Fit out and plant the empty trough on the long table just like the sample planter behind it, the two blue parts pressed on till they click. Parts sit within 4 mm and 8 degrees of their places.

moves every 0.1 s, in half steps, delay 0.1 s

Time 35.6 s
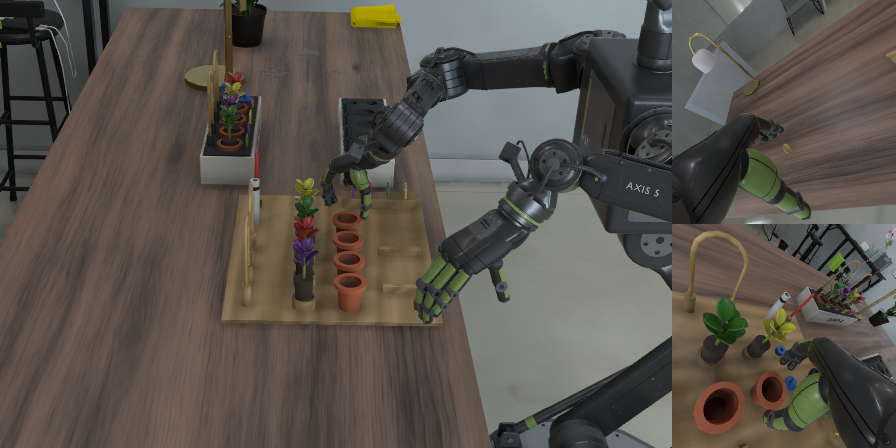C529 R512730677500600500425500566067t515506625i523588625m506588625r490540566l479539560e560684732 L546689534500600500596500527096t515512623i521394624m504394625r487393622l472396602e640645509

R502504503498502501500
R502512503
R502520503
R501524504
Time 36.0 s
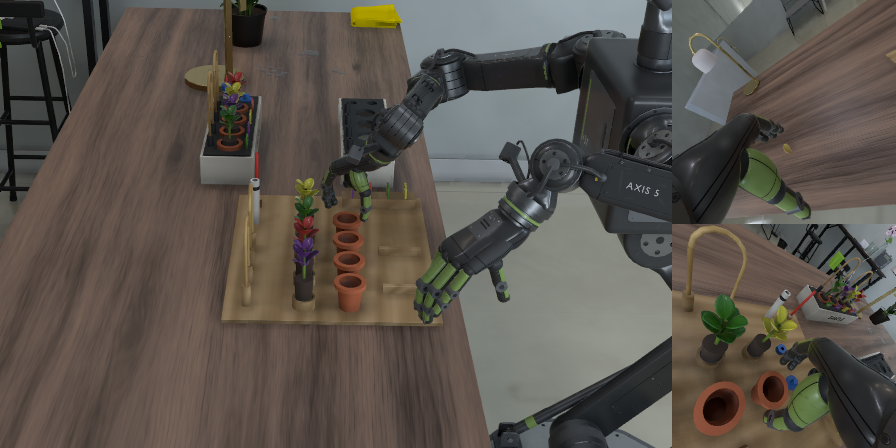C529 R512733677500600500425500567067t515506625i523588625m506588625r490540566l479539560e561685732 L546689534500600500596500527096t515512623i521394624m504394625r487393622l472396602e640645509

R502522503
R502516503
hold
hold
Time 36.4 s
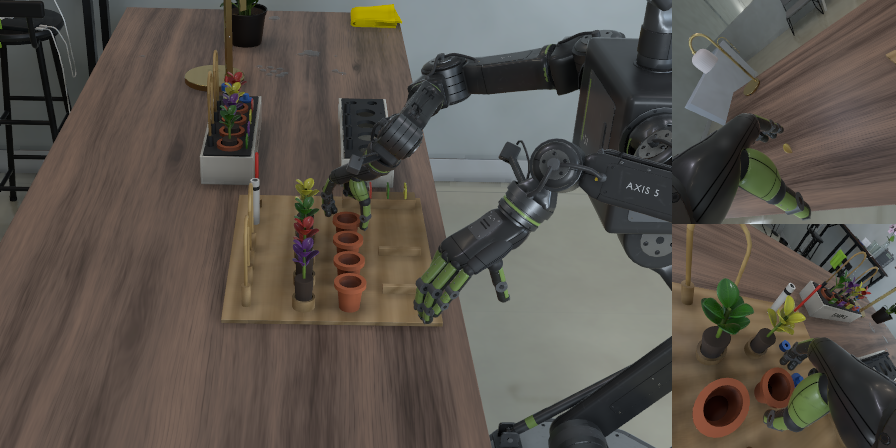C529 R512737678500600500425500567067t515506625i523588625m506588625r490540566l479539560e561687732 L546689534500600500596500527096t515512623i521394624m504394625r487393622l472396602e640645509

hold
Rt500504500i500495500m500495500
hold
Rt500504500i500495500m500495500
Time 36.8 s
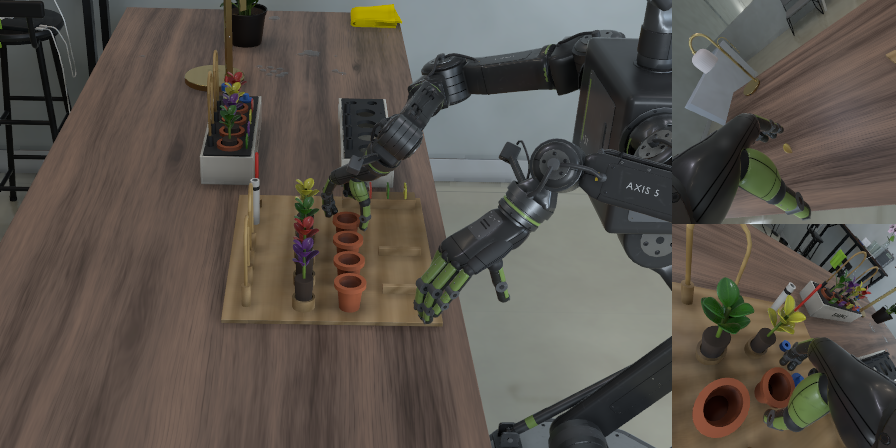C529 R512737678500600500425500567063t515508625i523585625m506586625r490540566l479539560e561687732 L546689534500600500596500527096t515512623i521394624m504394625r487393622l472396602e640645509

Rt500504500i500495500m500495500
Rt500504500i500495500m500495500
Rt500504500i500495500m500495500
Rt500499500i500499500m500495500
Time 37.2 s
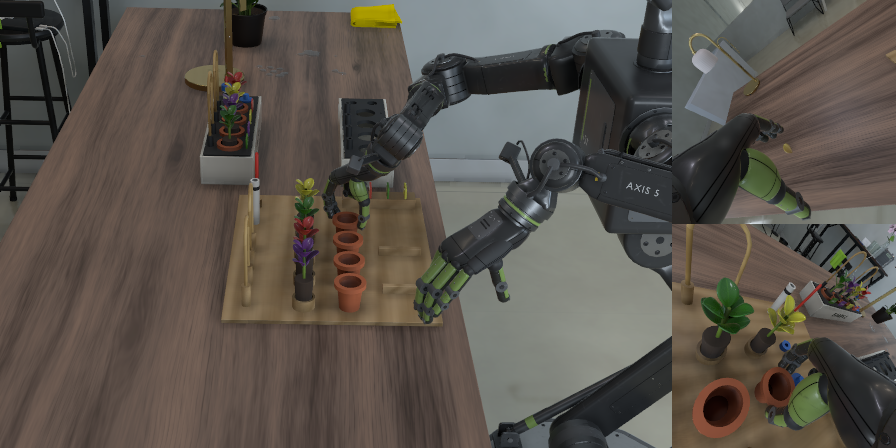C529 R512737678500600500425500567053t515512625i523580625m506579625r490540566l479539560e561687732 L546689534500600500596500527096t515512623i521394624m504394625r487393622l472396602e640645509

Rm500499500
Rt500506500i500498500m500499500l500500499
Rt500513499i500495499m500497499r500500497l501500497
Rt501516498i500493499m500494498
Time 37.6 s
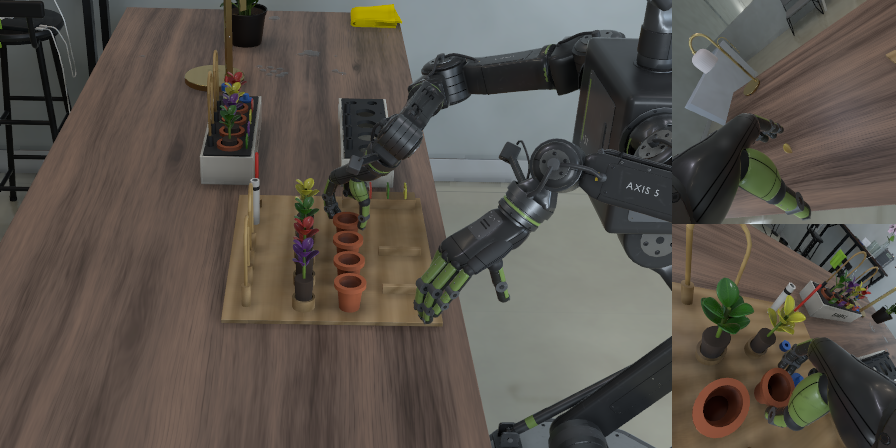C529 R512737678500600500425500567051t515513625i524579625m506578625r490540565l479539559e561687732 L546689534500600500596500527096t515512623i521394624m504394625r487393622l472396602e640645509

Rr500500497l501501497
Rt501515498i499491499m500492498r500500497l501500497
Rl501500498
Rr500500497l500500498
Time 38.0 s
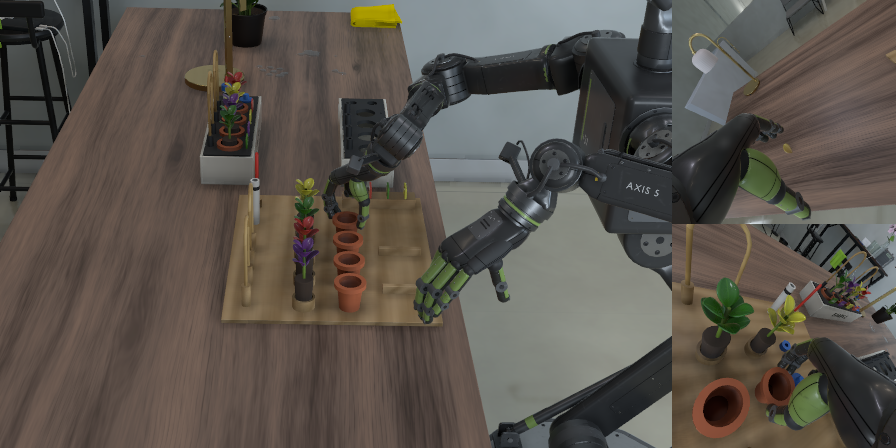C529 R512737678500600500425500567049t515514624i524578625m506578625r490540562l479539556e561687732 L546689534500600500596500527096t515512623i521394624m504394625r487393622l472396602e640645509

Rr500501497l500500498
hold
R501494502r500501498l500501498
R501488502
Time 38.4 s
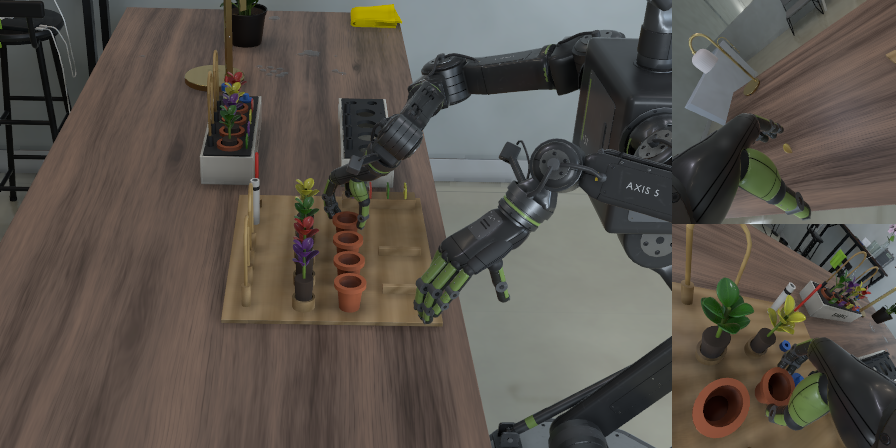C529 R512737678500600500425500567049t515514624i524578625m506578625r490541559l479539553e561687732 L546689534500600500596500527096t515512623i521394624m504394625r487393622l472396602e640645509

R508476502
R521466503r500501498l500501499
R537452511e500468517
R550436524e501434533
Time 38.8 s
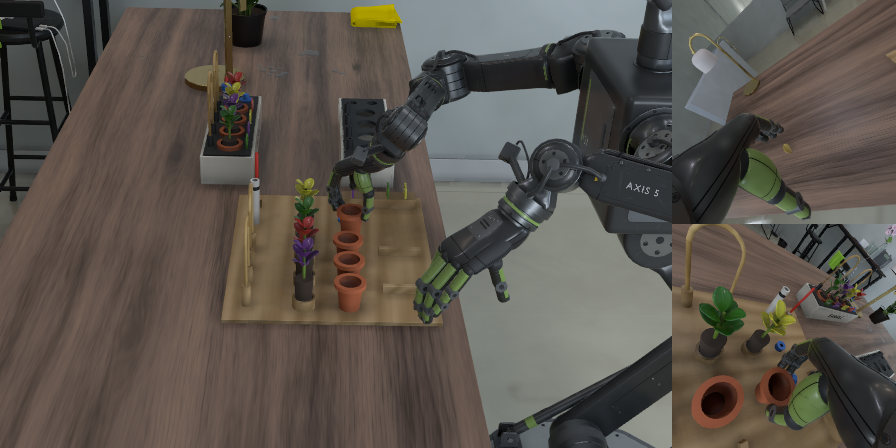C529 R516730678500600500426500567049t515514624i524578625m506578625r490542556l478541552e561683734 L546689534500600500596500527096t515512623i521394624m504394625r487393622l472396602e640645509

R553432546500502500500r499502499l500501499e512414553
R544442576e533412570
R530460598e556434583
R514478609e573460586
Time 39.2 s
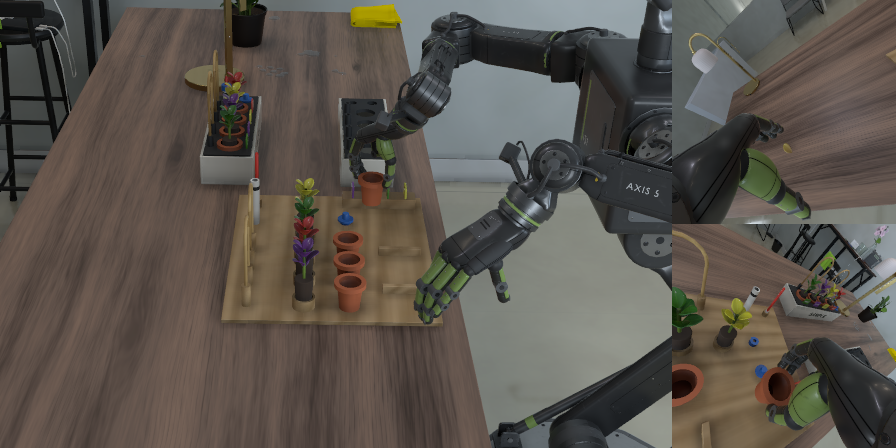C529 R525718690499600500426499567049t515514624i524578625m506578625r490543556l478542551e565669744 L546689534500600500596500527096t515512623i521394624m504394625r487393622l472396602e640645509

R501492613501502497500e579482577 Le500500500
R500496614e583490569
R497496613
R497500613
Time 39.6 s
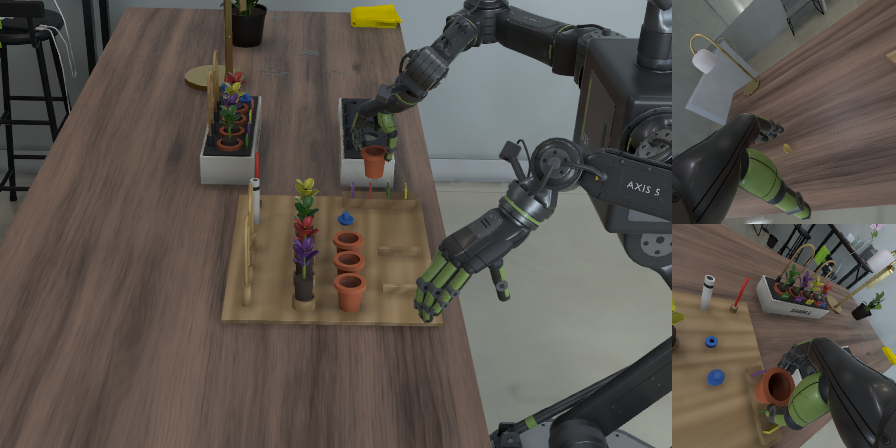C529 R526717714501600500427500568049t515514624i524578625m506578625r490543556l478542551e582664761 L546688534500600500596500527096t515512623i521394624m504394625r487393622l472396602e640645509

R497496613501502502500
R499496612
R499498612
R498498610
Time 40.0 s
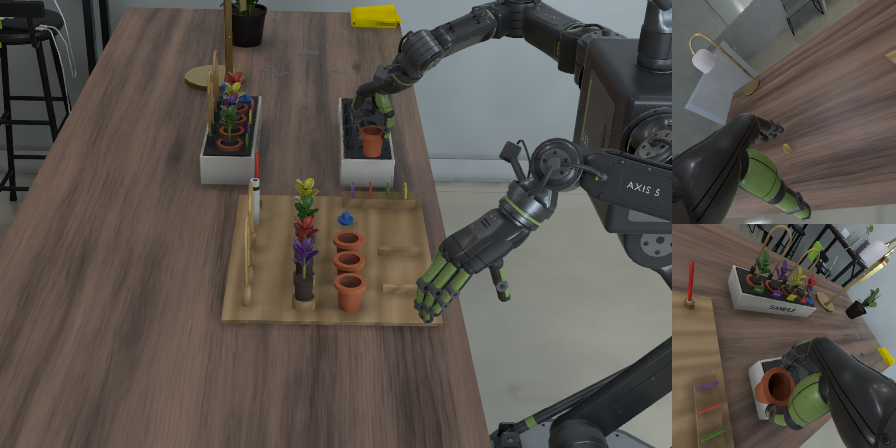C529 R525716738500600500427500568049t515514624i524578625m506578625r490543556l478542551e601663770 L546688534500600500596500527096t515512623i521394624m504394625r487393622l472396602e640645509

R498498610500502500500
R496496612
R496496612
R499496612
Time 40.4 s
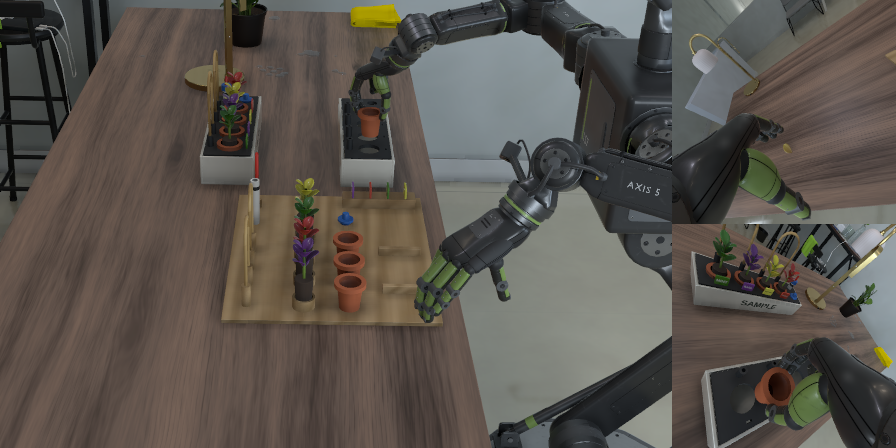C529 R525716766501600500428500569049t515514624i524578625m506578625r490543556l478542551e616663774 L547688534500600500596500527096t515512623i521394624m504394625r487393622l472396602e640645509

R499498612
R498498610501502502500
R497500606
R496504597
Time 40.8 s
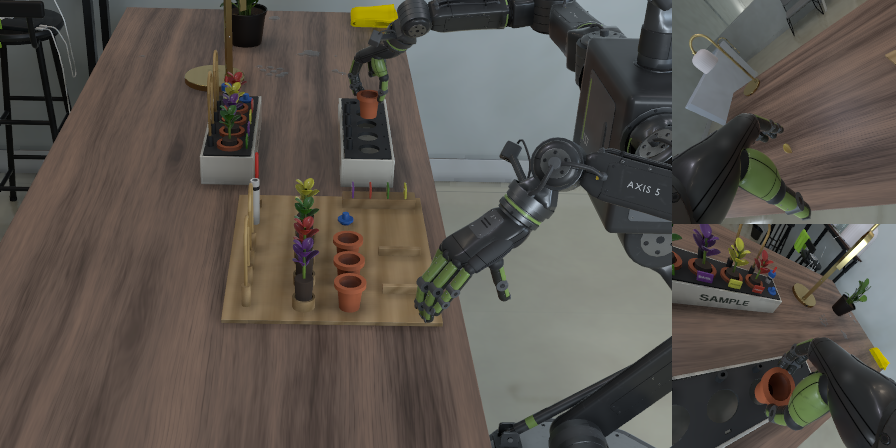C529 R525716787500600500428500570049t515514624i524578625m506578625r490543556l478542551e619662774 L547688534500600500596500527096t515512623i521394624m504394625r487393622l472396602e640645509

R497508577
R498510547
R500508522
Rt502515498
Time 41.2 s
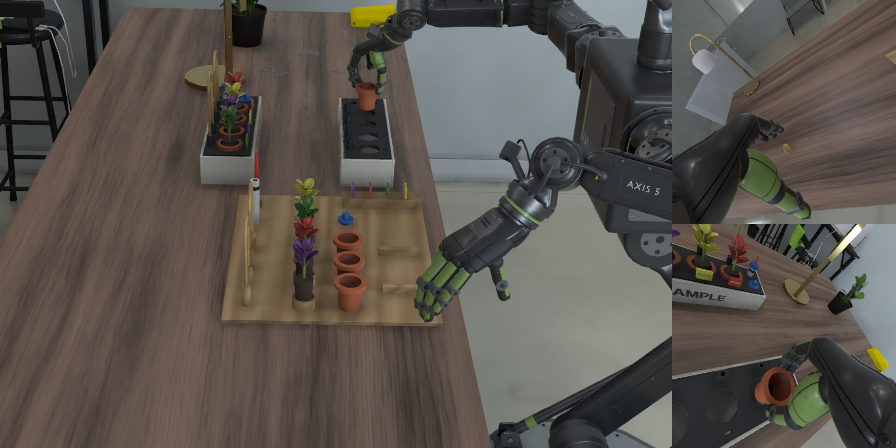C529 R524718802500600500428500570049t515514624i524578625m506578625r490543556l478542551e618663774 L546688534500600500596500527096t515512623i521394624m504394625r487393622l472396602e640645509

R500500500
hold
hold
hold
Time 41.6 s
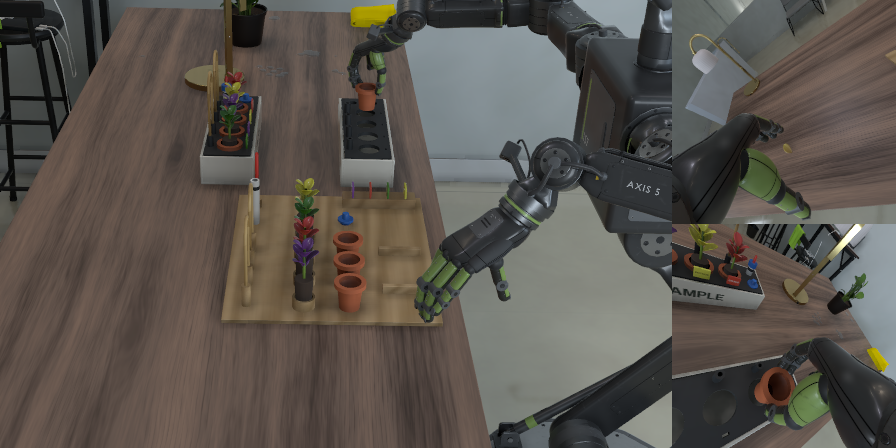C529 R524719802500600500428500570049t516514624i524578625m506577625r490543556l478542551e618663774 L547688534500600500596500527096t515512623i521394624m504394625r487393622l472396602e640645509

hold
R501498497
R499498496
hold
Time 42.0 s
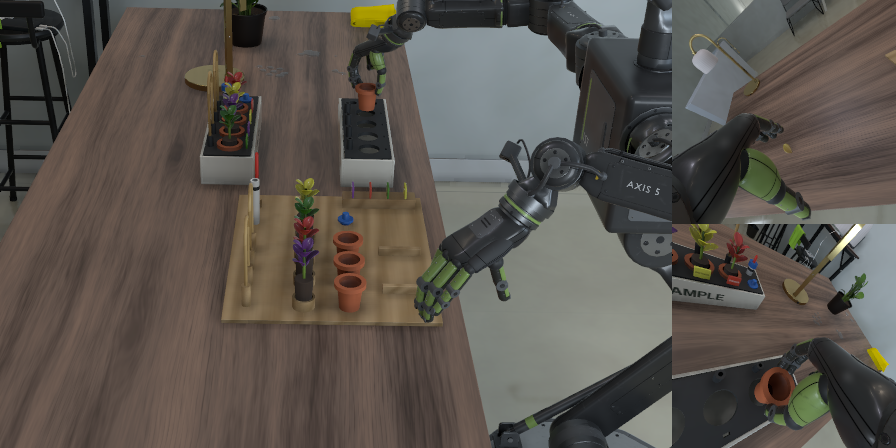C529 R524719802500600501428500570049t516514624i524578625m506577625r490543556l478542551e618663774 L547688534500600500596500527096t515512623i521394624m504394625r487393622l472396602e640645509

hold
hold
R498506501498502501500
R497516502
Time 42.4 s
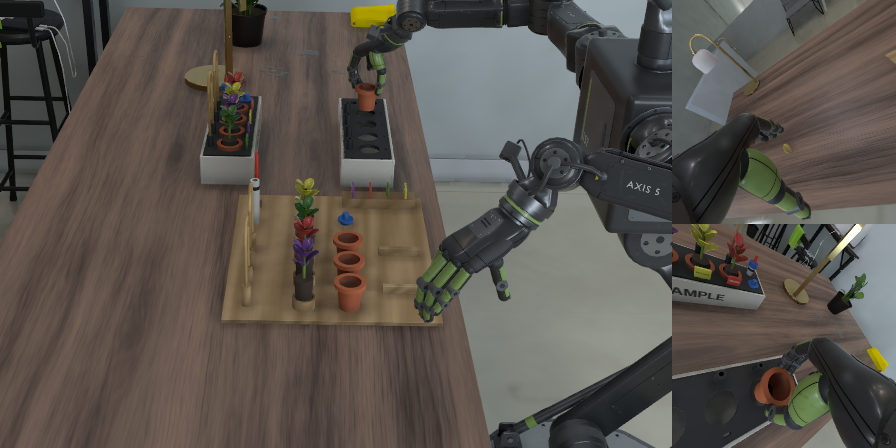C529 R524719802500600500428500570049t516514624i524578625m506577625r490543556l478542551e618663774 L547688534500600500596500527096t515512623i521394624m504394625r487393622l472396602e640645509

R497530502498500501500
R498540501
R500542500
R500536500
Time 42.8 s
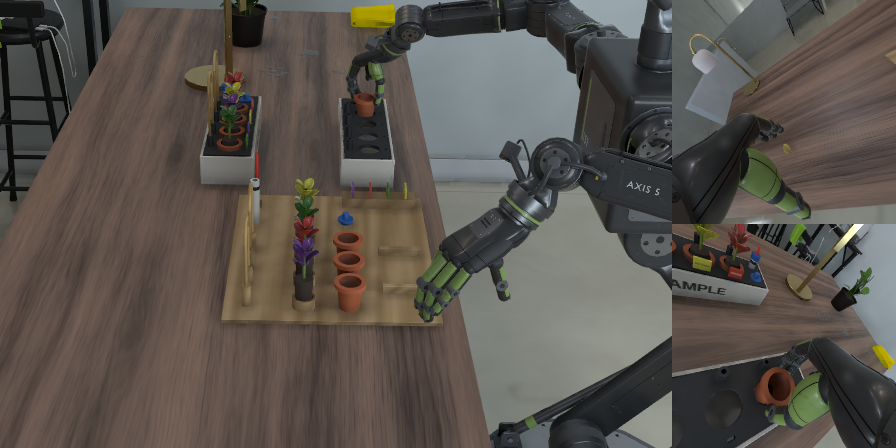C529 R524727802499600499429500570049t516514624i524578625m506577625r490543556l478542551e617664774 L547688534500600500596500527096t515512623i521394624m504394625r487393622l472396602e640645509

R502526499
R502516499
hold
R499500498t500515498m500493499
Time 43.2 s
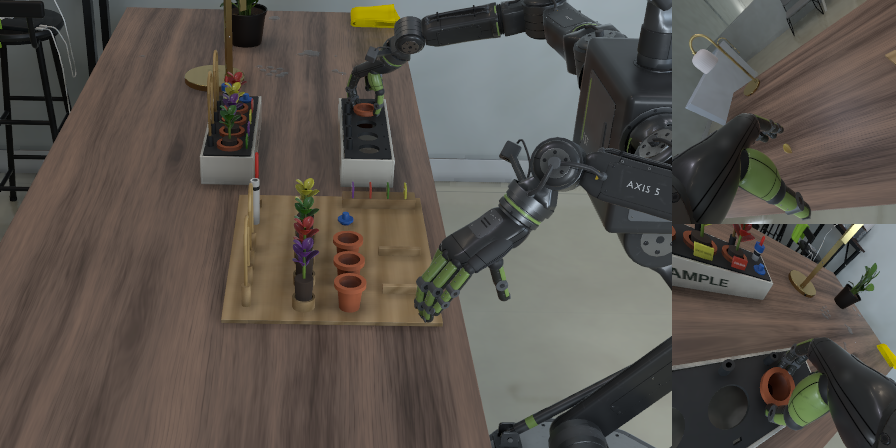C529 R524732802499600499429500570049t516514624i524578625m506577625r490543556l478542551e616665774 L547688534500600500596500527096t515512623i521394624m504394625r487393622l472396602e640645509

hold
R500498500
Rt500511499i499493499m500494499
Rt500504500i500498500m500498500
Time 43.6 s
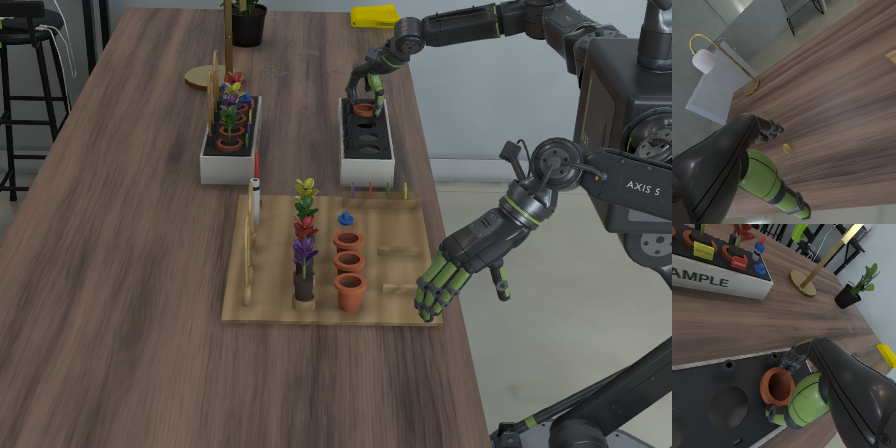C529 R524732802499600499429500570049t516514624i524578625m506578625r490543556l478542551e616665774 L547688534500600500596500527096t515512623i521394624m504394625r487393622l472396602e640645509

Rt500499500i500501500m500501500
Rt500497500i500503500m500503500
Rt500495500i500505500m500505500
Rt500494500i500507500m500507500r500498504l501498503
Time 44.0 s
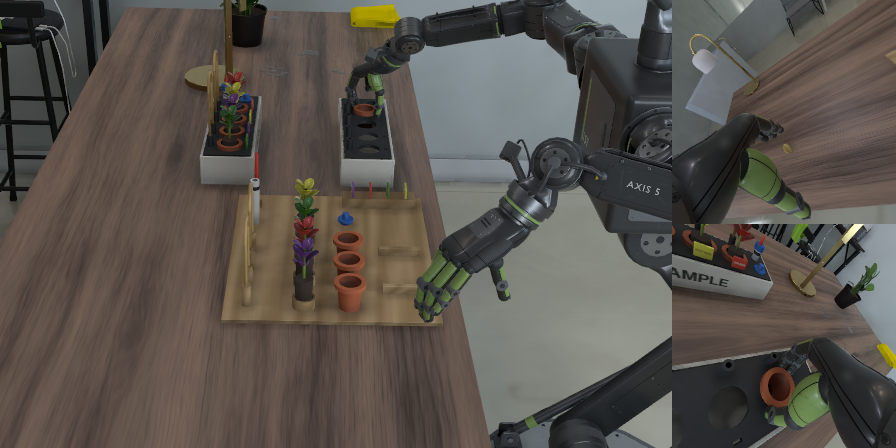C529 R524732802499600499429500570056t516510625i524581625m506581625r490543556l478542551e616665774 L547688534500600500596500527096t515512623i521394624m504394625r487393622l472396602e640645509

Rt500497500i500505500l500499503
Rr500498507l501498505
Rt500501500r500500504l500499503
Rr500500502l500500502
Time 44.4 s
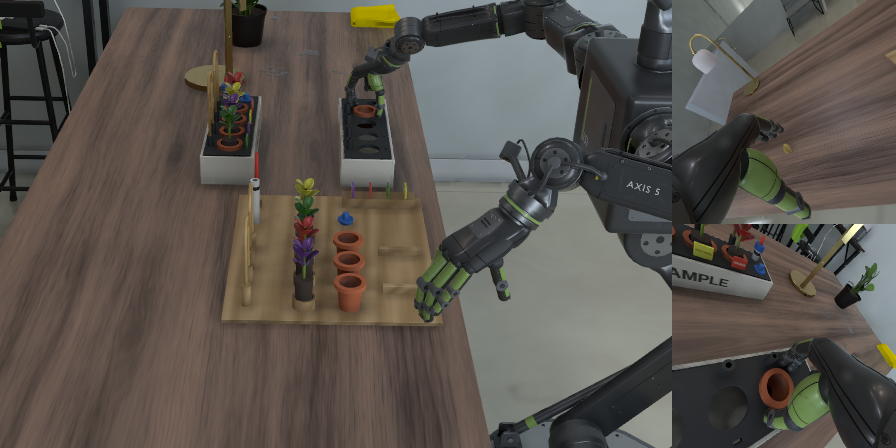C529 R524732802499600499429500570064t515507625i524586625m506586625r490541561l478540555e616665774 L547688534500600500596500527096t515512623i521394624m504394625r487393622l472396602e640645509

Rr500500502l500500502
hold
Rr500500502
Rt500498500i500502500m500502500r500500502l501500502
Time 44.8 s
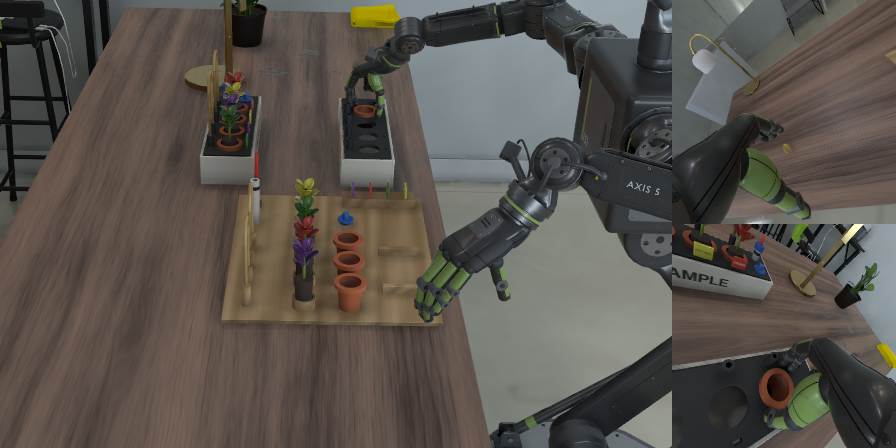C529 R524732802499600499429500570063t515508625i524586625m506586625r490541564l478540558e616665774 L547688534500600500596500527096t515512623i521394624m504394625r487393622l472396602e640645509

R499492498
R499486498
R502478499r500499501l500499501
R502474496
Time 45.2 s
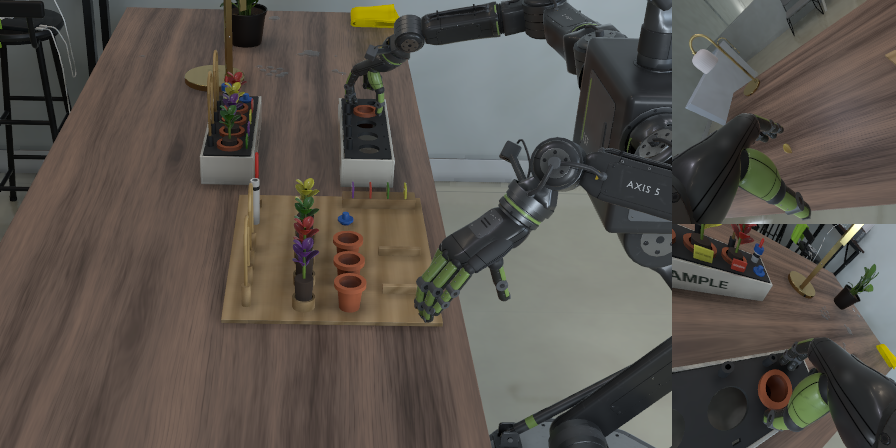C529 R524729802499600499429500570067t515506625i524588625m506588625r490541566l479539559e616664774 L546688534500600500596500527096t515512623i521394624m504394625r487393622l472396602e640645509

R507472481
R509472460
R517480433
R526490410
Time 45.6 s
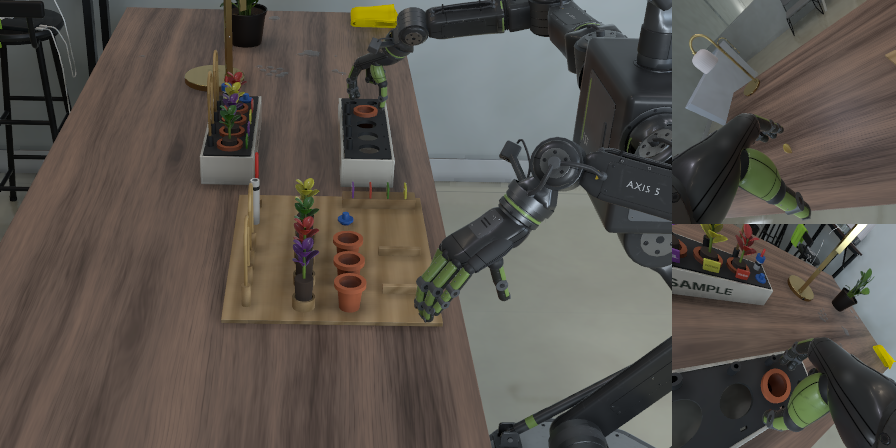C529 R525724796499600499429500570067t515506625i524588625m506588625r490540566l478539560e619663774 L547688534500600500596500527096t515512623i521394624m504394625r487393622l472396602e640645509

R524498397
R519500393500498500500
R514502392
R506504392499498498500
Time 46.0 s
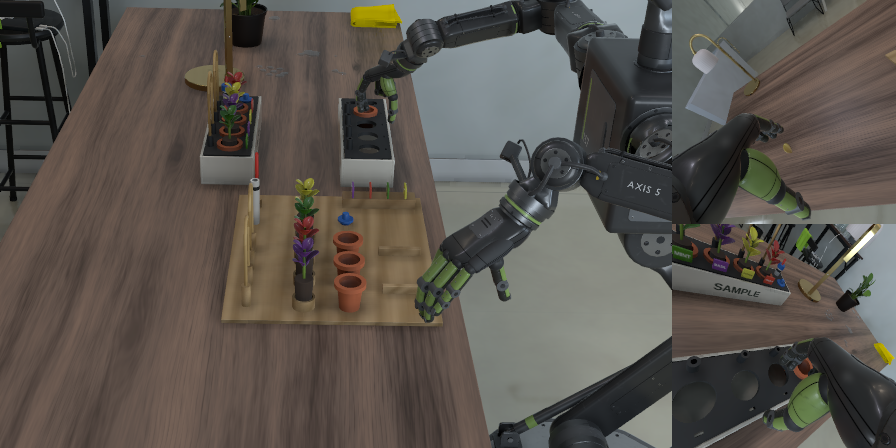C529 R530724771498600500428499570067t515506625i524588625m506588625r490540566l478539560e622663775 L547688534500600500596500527096t515512623i521394624m504394625r487393622l472396602e640645509

R498504390
R495502390e445506494
R494502391e434504489
R492502392502498499500e428506483
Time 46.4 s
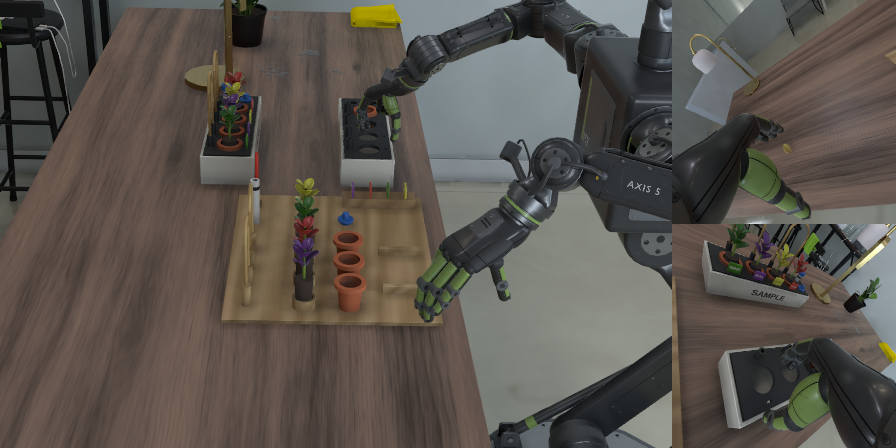C529 R529725747499600499428499569067t515506625i524588625m506588625r490540566l478539560e611664773 L546688534500600500596500527096t515512623i521394624m504394625r487393622l472396602e640644509

R492502392e421514476
R492502392e417512470
R492502392e415514464
R492502392499498498500e413514453
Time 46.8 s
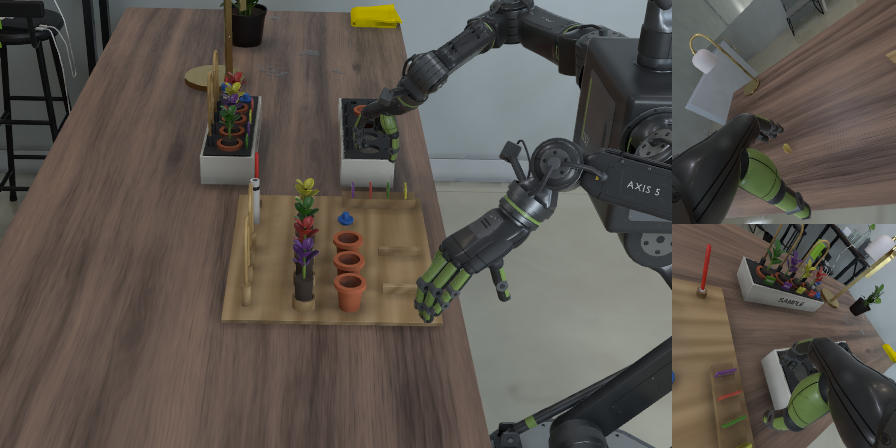C529 R527725727499600500427499569067t515506625i524588625m506588625r490540566l478539560e598666769 L546688534500600500596500527096t515512623i521394624m504394625r487393622l472396602e640645509

R494502391e410514442
R492502392e412514434
R490502393e416512429
R486502394500498500500
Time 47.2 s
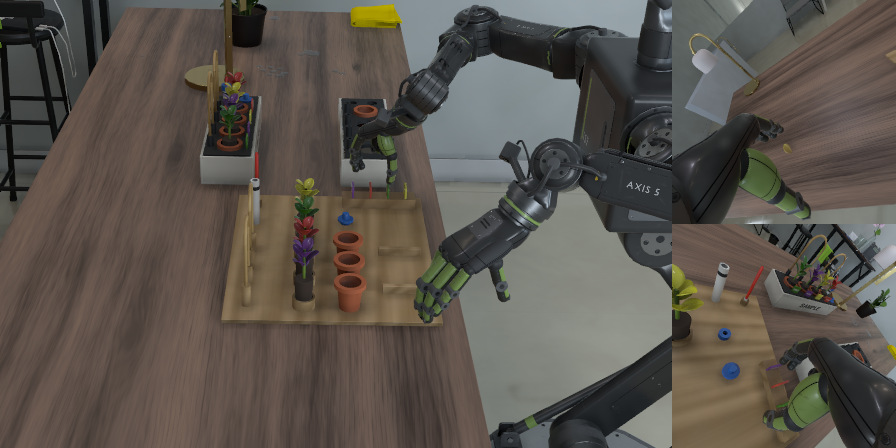C529 R525726700500600500427500568067t515506625i524588625m506588625r490540566l478539560e574670753 L546689534500600500596500527096t515512623i521394624m504394625r487393622l472396602e640645509

R481502394
R477500395
R472502398e442506404
R467502402500498500500e449482407
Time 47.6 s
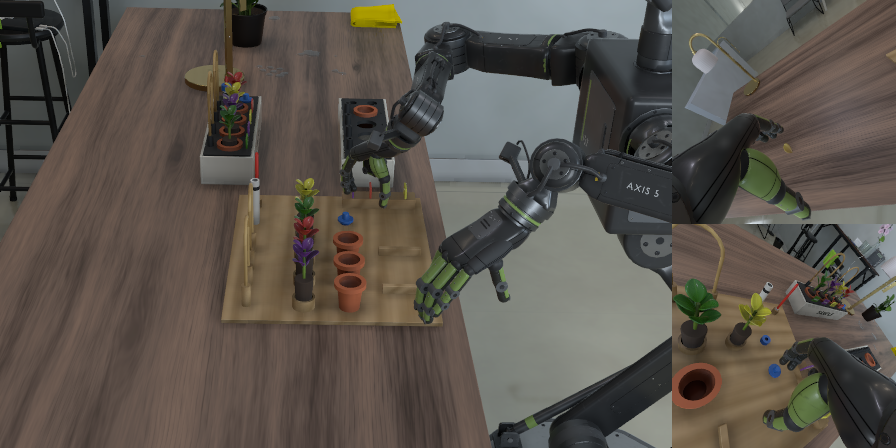C529 R520727680500600500426500568067t515506625i524588625m506588625r490540566l478539560e562673739 L546689534500600500596500527096t515512623i521394624m504394625r487393622l472396602e640645509

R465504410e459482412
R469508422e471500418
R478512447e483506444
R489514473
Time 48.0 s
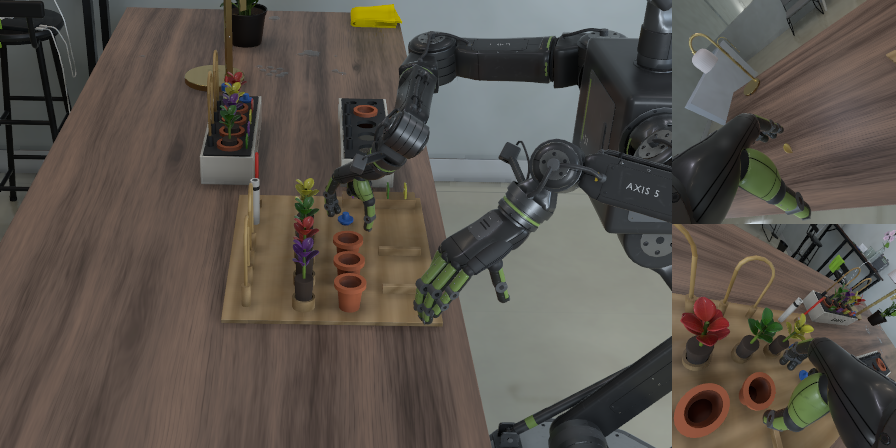C529 R512729660500600501426500567067t515506625i524588625m506588625r490540566l478539560e551671716 L546689534500600500596500527096t515512623i521394624m504394625r487393622l472396602e640645509

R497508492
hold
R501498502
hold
